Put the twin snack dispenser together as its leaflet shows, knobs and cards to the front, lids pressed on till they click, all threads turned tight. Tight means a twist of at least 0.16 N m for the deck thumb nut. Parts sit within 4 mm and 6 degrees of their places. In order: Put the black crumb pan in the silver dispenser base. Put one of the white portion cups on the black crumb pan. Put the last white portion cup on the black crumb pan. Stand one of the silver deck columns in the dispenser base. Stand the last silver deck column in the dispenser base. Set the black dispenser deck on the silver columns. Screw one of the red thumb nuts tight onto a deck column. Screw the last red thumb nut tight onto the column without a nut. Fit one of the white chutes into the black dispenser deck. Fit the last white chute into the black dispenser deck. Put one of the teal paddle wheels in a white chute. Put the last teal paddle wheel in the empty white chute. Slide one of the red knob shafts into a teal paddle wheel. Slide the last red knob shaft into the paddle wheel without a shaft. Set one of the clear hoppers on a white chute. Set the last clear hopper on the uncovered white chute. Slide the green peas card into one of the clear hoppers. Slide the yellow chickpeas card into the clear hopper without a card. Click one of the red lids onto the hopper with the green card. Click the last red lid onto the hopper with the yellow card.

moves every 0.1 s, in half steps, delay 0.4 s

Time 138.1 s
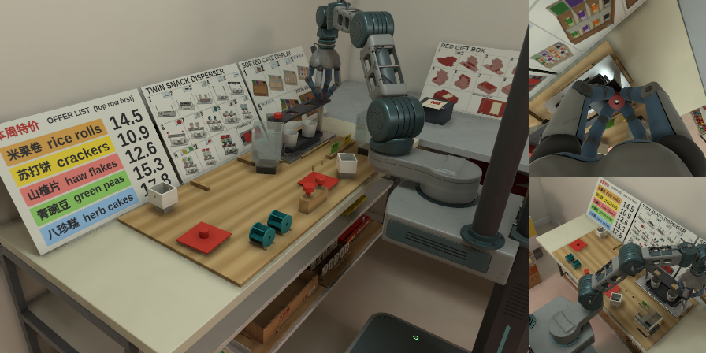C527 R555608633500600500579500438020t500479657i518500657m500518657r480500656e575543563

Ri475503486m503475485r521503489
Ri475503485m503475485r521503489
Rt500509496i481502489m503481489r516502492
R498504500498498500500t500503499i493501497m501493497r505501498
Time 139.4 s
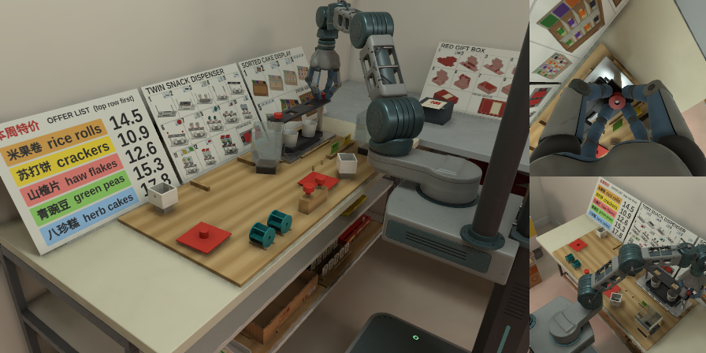C527 R555609633500600500592500460033t500473657i526500657m500525657r473500657e575543564

R500500502500384500500
R500498500500384500500
R500500500500384500500
R500500500500384500500
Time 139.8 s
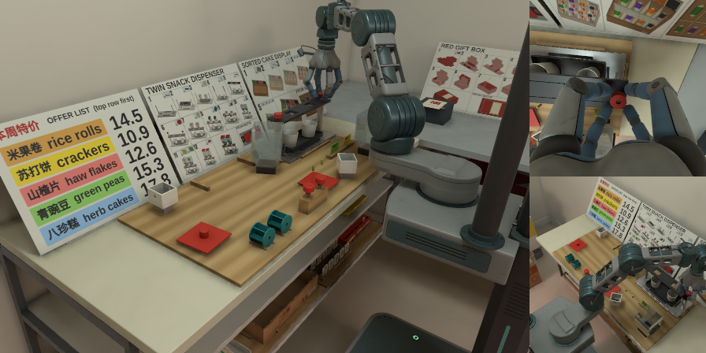C527 R555609633500600500590500544038t500471657i528500657m500528657r472500657e577541564

R500500500500384500500
R500500500500384500500
R500500500498384500500e503502505
R500500500500384500500
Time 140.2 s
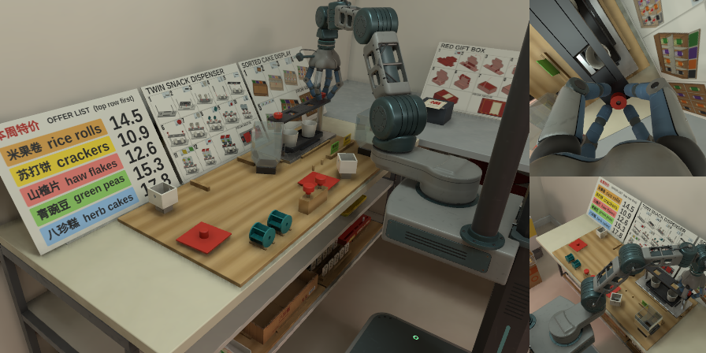C527 R555609633500600500526500597038t500471657i528500657m500528657r472500657e578540565

R500500500500384500500
R502500500500384500500
R500500500500384500500
R498500500500384500500
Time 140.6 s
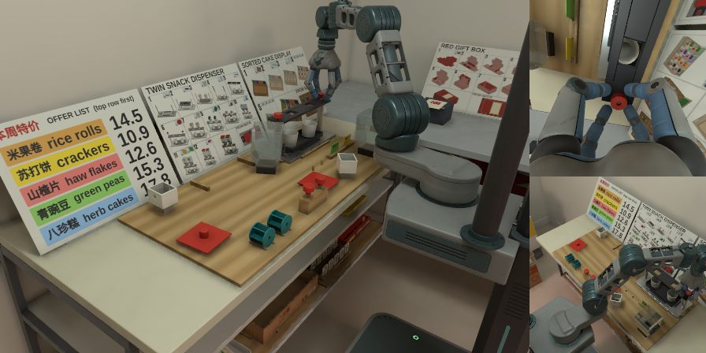C527 R555608633500600500443500582038t500471657i528500657m500528657r472500657e580539566

R500498500500384498500
R502500500500384500500
R500500500500384500500
R500500498500384500500
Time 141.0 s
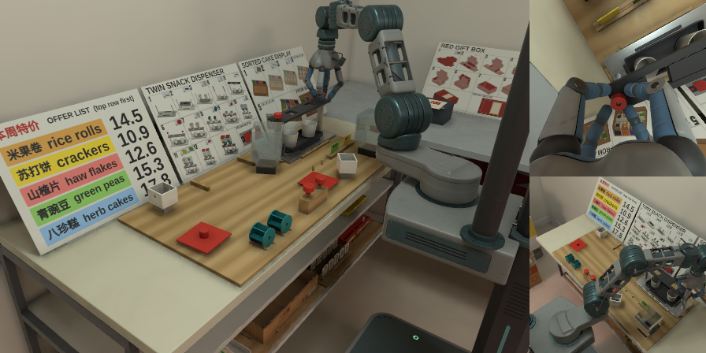C527 R555609633500600500401500511038t500471657i528500657m500528657r472500657e582538567

R498500498500382500500
R500500500500382500500
R500500502500384500500
R500500500500392500500
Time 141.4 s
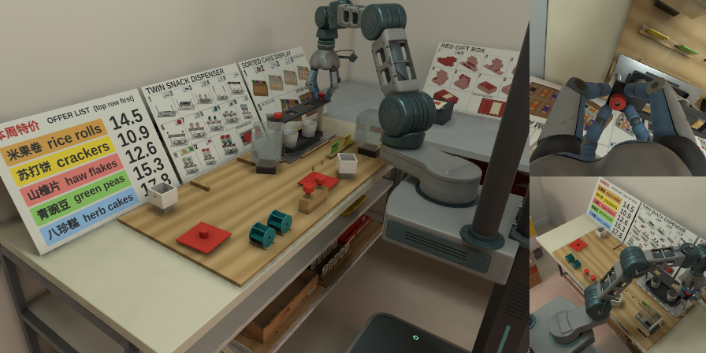C527 R555608633500600500427500432038t500471657i528500657m500528657r472500657e584538568

R500500500500432502500
hold
R500498500500496500500
hold
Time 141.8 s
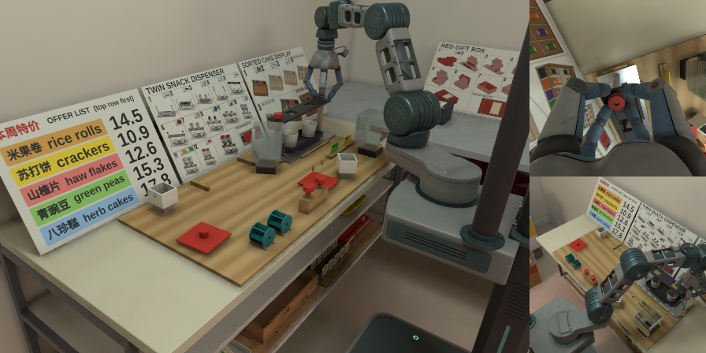C527 R555609633501600500504500400038t500471657i528500657m500528657r472500657e587538569

R500500500
Rt500505500i495500500m500495500r504500500
R500500500500504500500t500502500i498500500m500498500r501500500
R500500500500512500500t500505498i491500497m500490497r509500497
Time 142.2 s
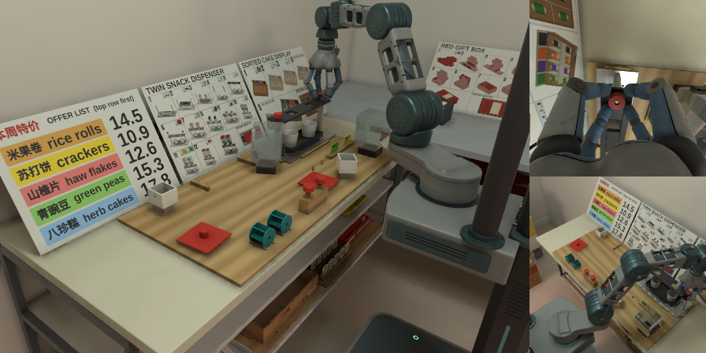C527 R555608633500600500524500403038t500471657i528500657m500528657r472500657e588538569

R500500500502550500500t500504500i496500500m500496500r504500500
R500500500502592500500t500503501m500496501r503500501
R500500500500614500500t500497501i502500501m500503501r496500501
R500500500498616500500t500503498i494500497m500494497r506500497
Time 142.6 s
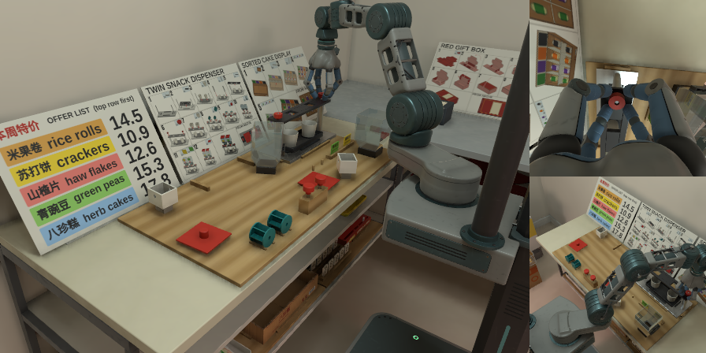C527 R555608633500600500522500402032t500474657i525500657m500526657r474500657e587538569

R500500500500616500500t500512494i482500491m500482491r518500491
R500500500500618500500t500517493i476500488m500475488r525500488
R500498500500618500500t500514494m500477488
R502498500500616500500i479500489e481504492
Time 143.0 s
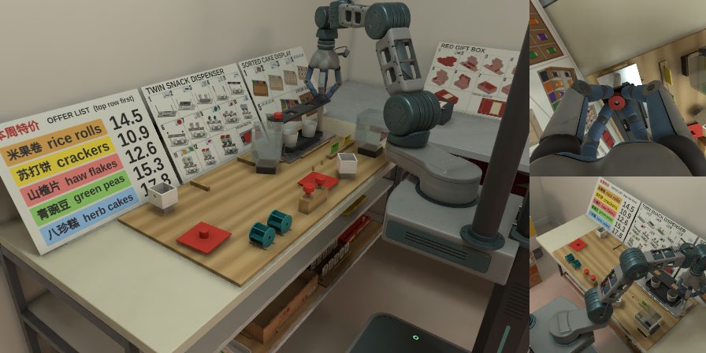C527 R555609633500600500457500410028t500476657i522500657m500522657r476500657e585538568

R502500500500616500500
R502500500500618500500
R502500500500618500500
R502500498498616500500
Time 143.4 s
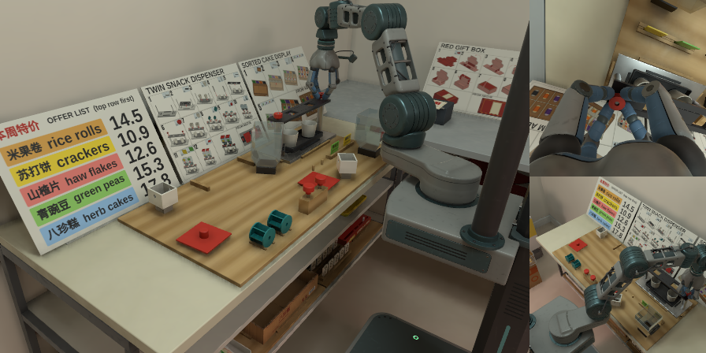C527 R555609633500600500404500473021t500479656i519500656m500520656r479500656e582538567

R502500498498616500500
R502500498500616500500
R504500499500618500500
R504500499498618500500
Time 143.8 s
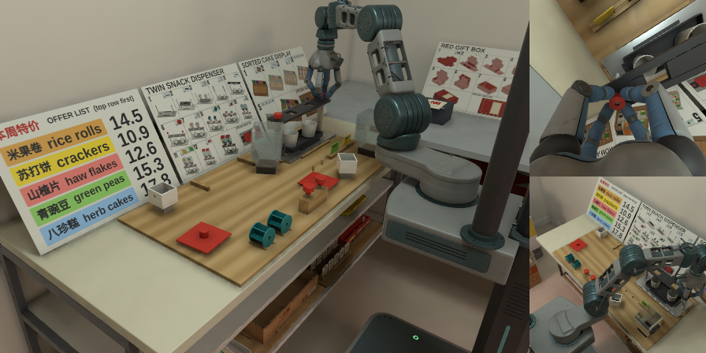C527 R554609633500600500417500556021t500479656i519500656m500520656r479500656e580539566

R503500497498616500500
R503500497500616500500
R503500497500616500500
R503500497500616500500
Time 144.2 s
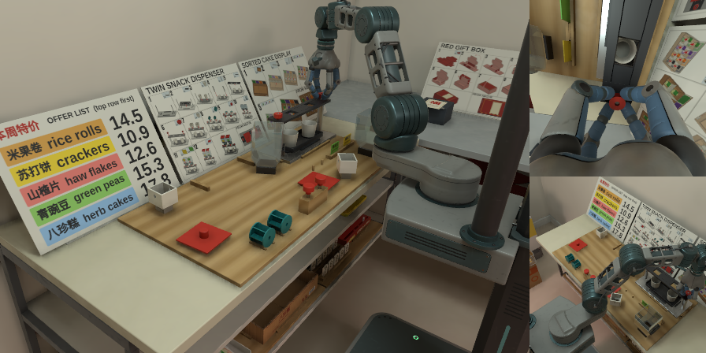C527 R554609633500600500489500599021t500479656i519500656m500520656r479500656e578540565

R503500497500618500500
R503500497498618500500
R503500497498616500500
R501500496500616500500
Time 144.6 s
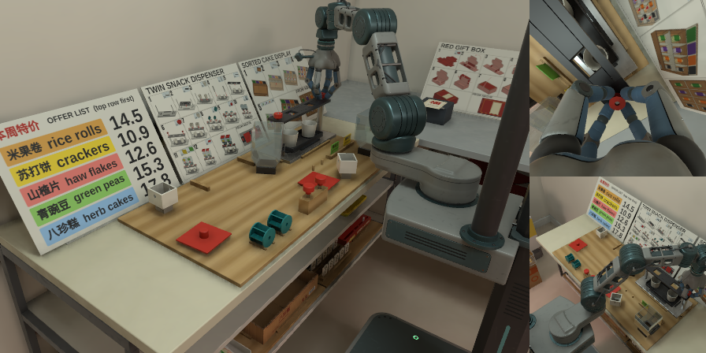C527 R555609634500600500568500574021t500479656i519500656m500519656r479500656e577541564

R501500496500616500500
R501500496500616500500
R501500496500616500500
R501500496500610500500
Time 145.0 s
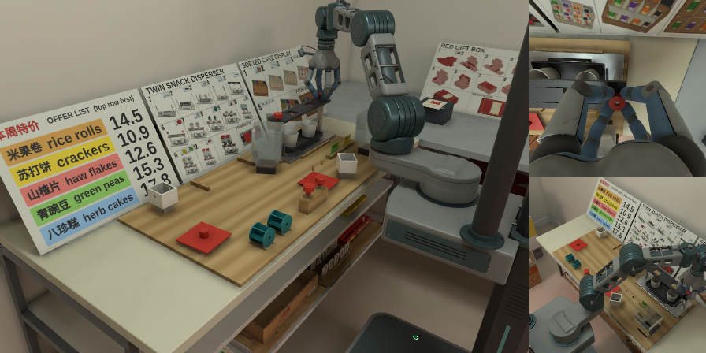C527 R555609634500600500600500497021t500479656i519500656m500519656r479500656e576542564

R500500498500570500500
hold
hold
Rt500511495i481501490m500480490r520501490
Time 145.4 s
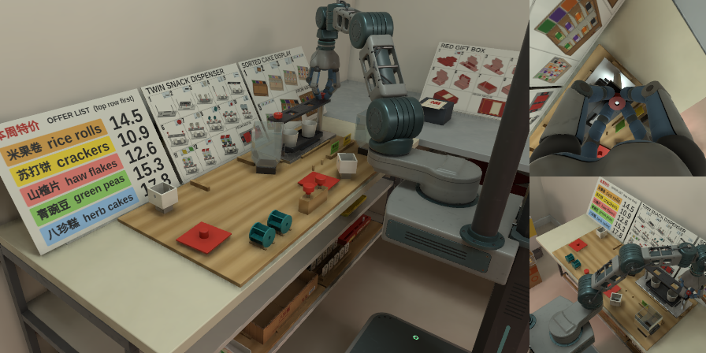C527 R555609633500600501563501422021t500479656i519500656m500519656r479500656e575544563

Rt500507497i488501494m500487494r513501494
Rt500502499i496500498m500496498r504500498
R498500498500490500500t500499500i501500500m500501500r499500500
R498500498500450500500t500497500i503500500m500503500r497500500
R500500500500408500500t500497500i503500500m500504500r496500500
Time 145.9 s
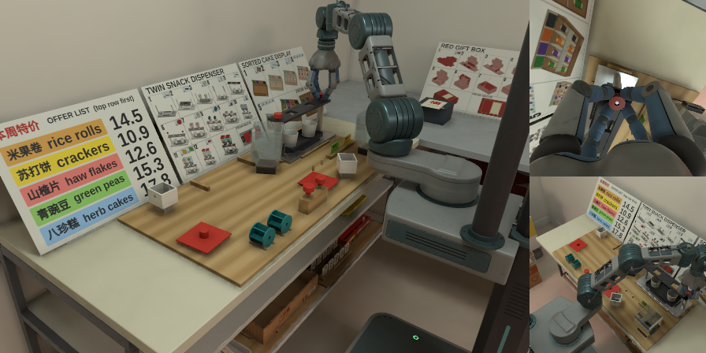C527 R555609633500600501546501411021t500479656i519500656m500519657r479500657e574544563

R500500500500388500500r497500500
R500500500500384500500i503500500m500503500r498500500
R500498500500382500500m500503500e502500502
R500498500500382500500m500502500
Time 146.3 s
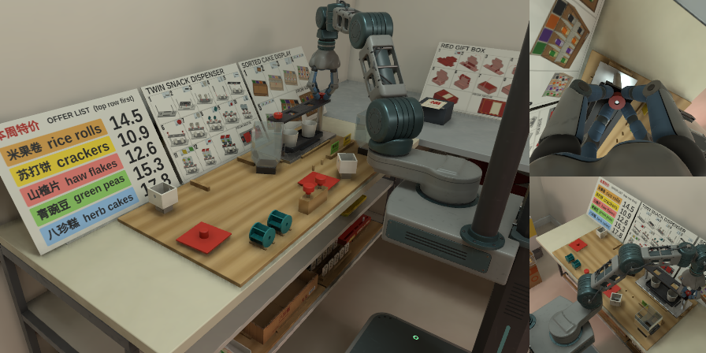C527 R555609633500600500573500432027t500476656i522500656m500522657r476500657e575543563

R500500500500384500500t500499500i502500500m500502500r499500500
R500498502500384500500t500498501i502500501r498500501
R500500500500382500500i502500501m500502501
R500500500500382500500
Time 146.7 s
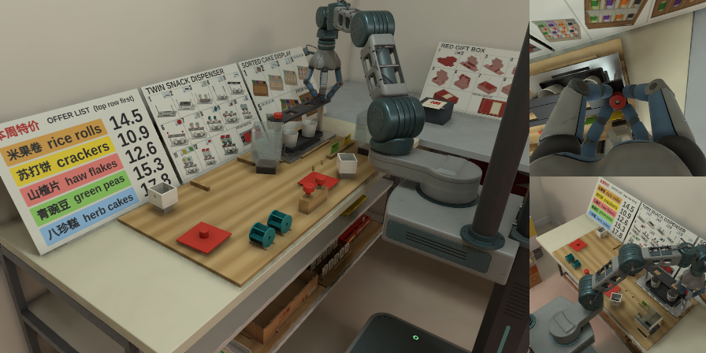C527 R555609633500600500599500512032t500475657i525500657m500525657r474500657e576542564

R500498500500384500500t500499500i501500500r499500500
R500498500500384500500i501500500
R500500500498382500500
R500500500498384500500
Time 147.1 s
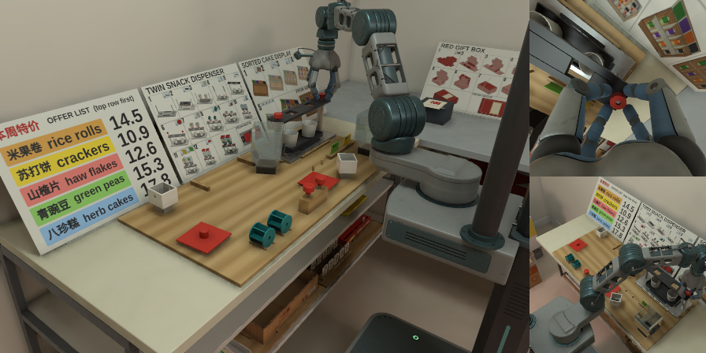C527 R555609633500600500555500583035t500473657i527500657m500527657r473500658e577541564

R500500500500384500500
R500500500500382500500
R500498500500382500500
R500500500500384500500
